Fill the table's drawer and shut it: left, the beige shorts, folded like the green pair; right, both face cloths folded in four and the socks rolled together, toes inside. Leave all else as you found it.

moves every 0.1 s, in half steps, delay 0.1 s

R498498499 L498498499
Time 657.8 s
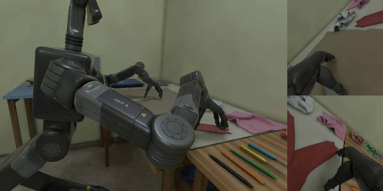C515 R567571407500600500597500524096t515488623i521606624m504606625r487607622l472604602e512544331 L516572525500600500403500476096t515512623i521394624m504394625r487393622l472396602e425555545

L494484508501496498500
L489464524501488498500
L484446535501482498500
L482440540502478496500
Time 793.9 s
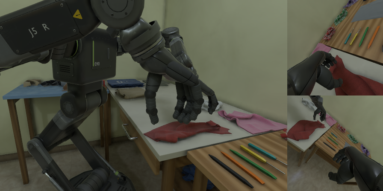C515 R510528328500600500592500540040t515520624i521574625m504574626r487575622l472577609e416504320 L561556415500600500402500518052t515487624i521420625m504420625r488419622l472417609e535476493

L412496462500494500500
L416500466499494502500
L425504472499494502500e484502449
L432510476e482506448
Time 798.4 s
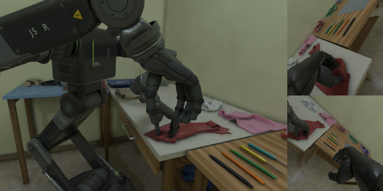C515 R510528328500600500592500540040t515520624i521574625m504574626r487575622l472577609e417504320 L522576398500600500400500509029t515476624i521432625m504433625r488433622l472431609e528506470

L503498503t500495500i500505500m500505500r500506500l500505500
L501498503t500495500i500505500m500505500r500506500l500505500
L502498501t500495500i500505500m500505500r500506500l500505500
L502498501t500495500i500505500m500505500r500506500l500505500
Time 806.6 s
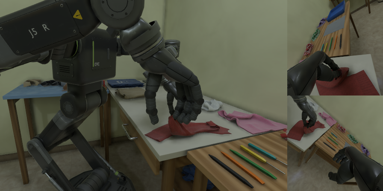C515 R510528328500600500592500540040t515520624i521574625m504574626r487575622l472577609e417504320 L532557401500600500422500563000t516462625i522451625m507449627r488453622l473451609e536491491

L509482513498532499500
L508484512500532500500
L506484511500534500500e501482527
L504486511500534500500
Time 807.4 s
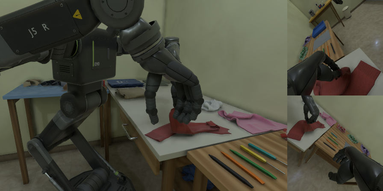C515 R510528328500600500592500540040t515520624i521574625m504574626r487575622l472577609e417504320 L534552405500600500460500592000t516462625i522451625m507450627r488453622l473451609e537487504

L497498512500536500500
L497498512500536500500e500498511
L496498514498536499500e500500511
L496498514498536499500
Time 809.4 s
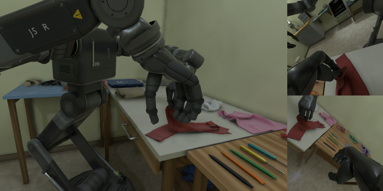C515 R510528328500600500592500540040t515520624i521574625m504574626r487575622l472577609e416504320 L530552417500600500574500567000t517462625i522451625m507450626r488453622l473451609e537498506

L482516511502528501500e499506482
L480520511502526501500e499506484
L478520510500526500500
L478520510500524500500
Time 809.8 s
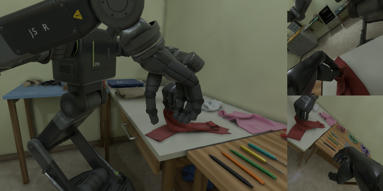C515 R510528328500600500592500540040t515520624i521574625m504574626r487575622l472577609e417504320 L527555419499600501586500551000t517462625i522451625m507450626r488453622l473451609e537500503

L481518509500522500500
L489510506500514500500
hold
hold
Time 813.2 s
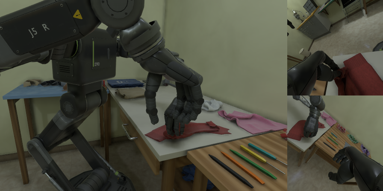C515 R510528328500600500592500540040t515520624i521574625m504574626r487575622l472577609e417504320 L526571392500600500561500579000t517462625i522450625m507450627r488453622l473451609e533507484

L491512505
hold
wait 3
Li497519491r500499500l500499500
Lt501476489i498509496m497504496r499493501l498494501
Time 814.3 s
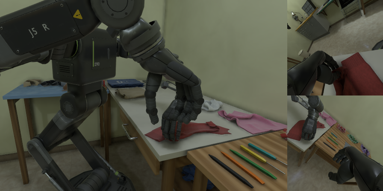C515 R510528328500600500592500540040t515520624i521574625m504574626r487575622l472577609e417504320 L525573392500600500563500578020t516470624i521434626m505434625r486432623l470432611e533509484

Lt500507500i500494500m499493500r501496499l501494499
Li500499500
Lm500499500
hold
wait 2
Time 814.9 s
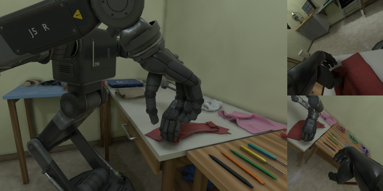C515 R510528328500600500592500540040t515520624i521574625m504574626r487575622l472577609e417504320 L525573392500600500563500578042t515482624i521425625m504425625r487424622l472423610e533509484

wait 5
L496500498
L492504494
L487506490
L486504487
L485502484
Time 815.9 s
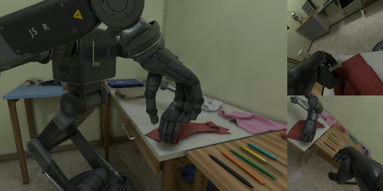C515 R510528328500600500592500540040t515520624i521574625m504574626r487575622l472577609e417504320 L523574390500600500563500578042t515482624i521425625m504425625r487424622l472423610e532510483

L484500482
L479500479
L478500477e491494472
L478500477
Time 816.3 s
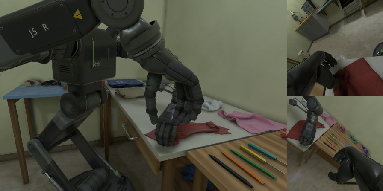C515 R510528328500600500592500540040t515520624i521574625m504574626r487575622l472577609e417504320 L519575386500600500563500578042t515482624i521425625m504425625r487424622l472423610e531510479

L479498477
L479498479500500500500
L482498481
L487498485
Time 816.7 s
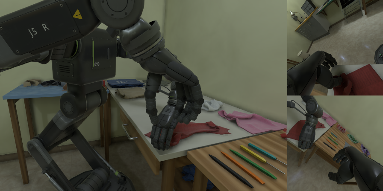C515 R510528328500600500592500540040t515520624i521574625m504574626r487575622l472577609e417504320 L515575381500600500563500578042t515482624i521425625m504425625r487424622l472423610e529510474

L491496491
L493484497
L495470498
L497458501
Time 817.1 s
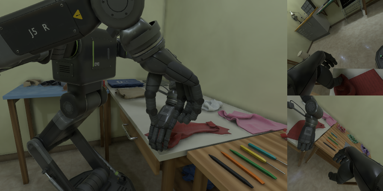C515 R510528328500600500592500540040t515520624i521574625m504574626r487575622l472577609e417504320 L514574378500600500563500578042t515482624i521425625m504425625r487424622l472423610e528509471

L497456501500498500500
L501458503500488500500
L504464506500478500500e512464517
L510470511500472500500e514460522
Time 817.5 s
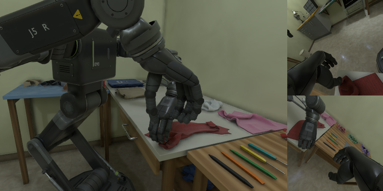C515 R510528328500600500591500540040t515520624i521574625m504574626r487575622l472577609e417504320 L514565378500600500558500581042t515482624i521425625m504425625r487424622l472423610e529505472

L513472515500470500500
L517472516499470502500
L522472519500470500500
L529474524500470500500
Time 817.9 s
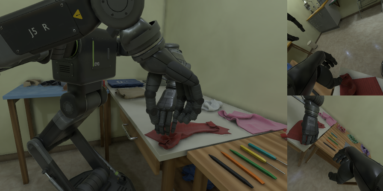C515 R510528328500600500591500540040t515520624i521574625m504574626r487575622l472577609e417504320 L517560381500600500540500592042t515482624i521425625m504425625r487424622l472423610e532497477

L531474527500470500500
L536476532500470500500e509460533
L539478535500470500500e508462535
L544480538500470500500e507464538
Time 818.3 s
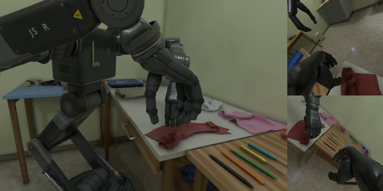C515 R510528328500600500591500540040t515520624i521574625m504574626r487575622l472577609e417504320 L524555386500600500519500598042t515482624i521425625m504425625r487424622l472423610e535489484

L546484539500472500500e505468537
L551486543500472500500e505476537
L549490542500472500500e504482539
L531492527500482500500e502488525
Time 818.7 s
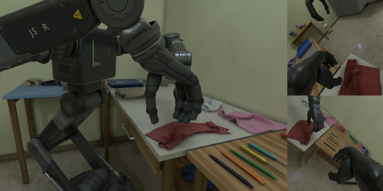C515 R510528328500600500591500540040t515520624i521574625m504574626r487575622l472577609e417504320 L534553394500600500498500600042t515482624i521425625m504425625r487424622l472423610e536483493

L512494512
hold
hold
L497498501500508500500t500503500i500497500m500497500r500497500l500496500
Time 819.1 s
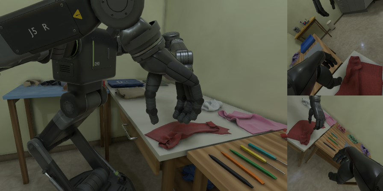C515 R510528328500600500592500540040t515520624i521574625m504574626r487575622l472577609e416504320 L537552397500600500492500600042t515482624i521425625m504425625r487424622l472423610e536481496

L498498504500516500500t500509500i500491500m500491500r500491500l501492500
L498500504500522500500t500514500i500487500m500486500r500486500l500486499
L499502502500526500500t500516500i500484500m500484500r500484500l500485497
L499506502498526499500t500517500i500484500m500483500r500483500l500486495
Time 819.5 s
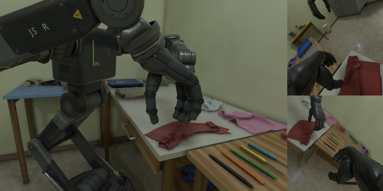C515 R510528328500600500592500540040t515520624i521574625m504574626r487575622l472577609e416504320 L537552397500600500504500600064t515493624i521414625m504413626r487413622l472410609e537484496

L498506504498528499500t500517499i500484499m500483500r500484500l500488494
L498508504500530500500r500492500
L497512503500530500500i500495499r500495500
L497516503500530500500
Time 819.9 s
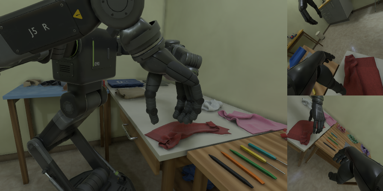C515 R510528328500600500591500540040t515520624i521574625m504574626r487575622l472577609e416504320 L537554397500600500525500597096t515511623i521395624m504394626r487396622l472398604e537491496

L497516503500530500500
L498520504500530500500
L497522503500530500500e495524478
L497524503500530500500e494522475
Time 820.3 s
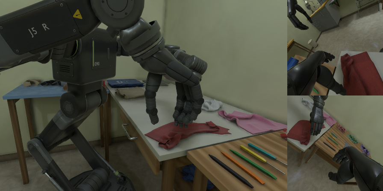C515 R510528328500600500592500540040t515520624i521574625m504574626r487575622l472577609e416504320 L536558397500600500545500589096t515512623i521394624m504394626r487394622l472398604e536498493

L497526503500530500500e492524474
L497528503500530500500
L498530504500528500500
L497532503500524500500
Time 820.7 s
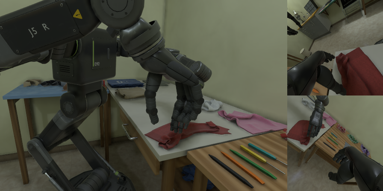C515 R510528328500600500592500540040t515520624i521574625m504574626r487575622l472577609e416504320 L536564397500600500563500577096t515512623i521394624m504394626r487394622l472398604e535503488

L496536505500522500500
L496548505500518500500
L496554505498512499500
L496538505
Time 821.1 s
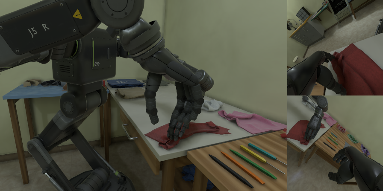C515 R510528328500600500592500540040t515520624i521574625m504574626r487575622l472577609e416504320 L535574397499600500574500567096t515512623i521394624m504394626r487394622l472398604e532509483

L498514504501502498500
hold
L499496502500500500500
L498496504
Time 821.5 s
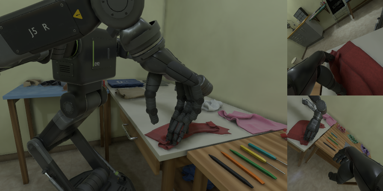C515 R510528328500600500592500540040t515520624i521574625m504574626r487575622l472577609e416504320 L535577398500600500575500566096t515512623i521394624m504394626r487394622l472398604e531512482

L496496509500504500500
L491496516500508500500
L492496518498508499500e506492511
L492496518498508499500
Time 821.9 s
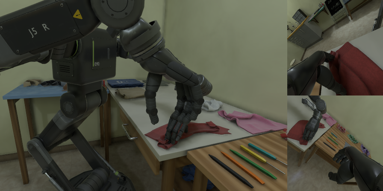C515 R510528328500600500592500540040t515520624i521574625m504574626r487575622l472577609e416504320 L534577399500600500577500563096t515512623i521394624m504394626r487394622l472398604e532512483

L491496520500508500500
L489498519500508500500
L489498519500508500500
L489496519500508500500
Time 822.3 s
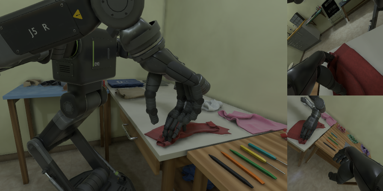C515 R510528328500600500591500540040t515520624i521574625m504574626r487575622l472577609e416504320 L532577403500600500581500559096t515512623i521394624m504394626r487394622l472398604e533511486

L489496519500508500500
L491496520500510500500
L491498520500510500500
L488498521499508502500
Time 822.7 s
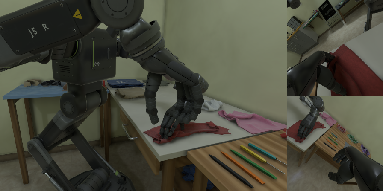C515 R510528328500600500592500540040t515520624i521574625m504574626r487575622l472577609e416504320 L531576406500600500584500554096t515512623i521394624m504394626r487394622l472398604e533511489

L488498521500508500500
L488496521500508500500
L488496521500508500500
L488496521500508500500
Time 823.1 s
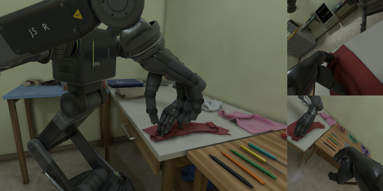C515 R510528328500600500592500540040t515520624i521574625m504574626r487575622l472577609e416504320 L528576410500600499587500549096t515512623i521394624m504394626r487394622l472398604e534511492

L493498515
hold
hold
hold
L499480502500494500500
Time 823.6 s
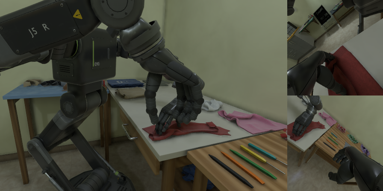C515 R510528328500600500592500540040t515520624i521574625m504574626r487575622l472577609e416504320 L527576412500600500589500546096t515512623i521394624m504394626r487394622l472398604e534511494

L501462503502488501500
L501458503499484502500e509472515
L501468503499482502500e506478516
L503480503500476500500e505486522
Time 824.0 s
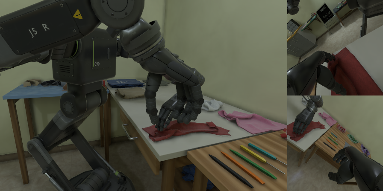C515 R510528328500600500592500540040t515520624i521574625m504574626r487575622l472577609e416504320 L527570412500600500585500552096t515512623i521394624m504394626r487394622l472398604e535508496

L503490503500468500500e504494524
L503496508500466500500e504494530
L503496508500464500500
L505498509500464500500
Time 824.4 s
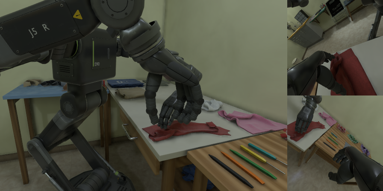C515 R510528328500600500592500540040t515520624i521574625m504574626r487575622l472577609e416504320 L528568413499600500573500569096t515512623i521394624m504394626r487394622l472398604e536505502

L504498511500464500500
L504496511498464499500
L504496511498464499500e503478528
L504496511500466500500e503474523
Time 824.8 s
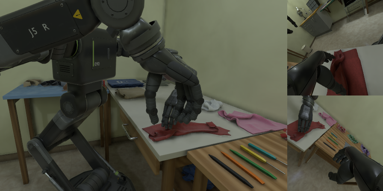C515 R510528328500600500592500540040t515520624i521574625m504574626r487575622l472577609e416504320 L529568414500600500552500585096t515512623i521394624m504394626r487394622l472398604e537503508

L504496511500466500500e501476516
L505498509500464500500e501476518
L503498508500464500500e500474513
L502498510500464500500
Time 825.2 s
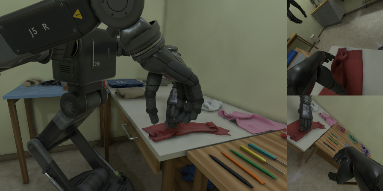C515 R510528328500600500592500540040t515520624i521574625m504574626r487575622l472577609e417504320 L530568416500600500529500596096t515512623i521394624m504394626r487394622l472398604e537498513

L503496508498466499500
L502502505498474499500
L502508505499482502500
L502516505500488500500
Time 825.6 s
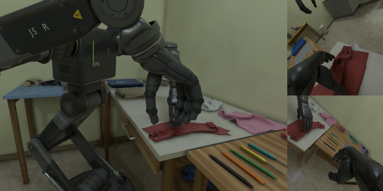C515 R510528328500600500592500540040t515520624i521574625m504574626r487575622l472577609e416504320 L531568417500600499506501600096t515512623i521394624m504394626r487394622l472398604e537494515

L502522505500490500500
L500526504500490500500e500510496
L501524503500490500500
L501516503500492500500
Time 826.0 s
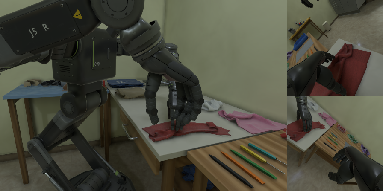C515 R511528328500600500592500540040t515520624i521574625m504574626r487575622l472577609e417504320 L531572417499600500498500600096t515512623i521394624m504394626r487394622l472398604e537496515

hold
hold
hold
hold
L498504504
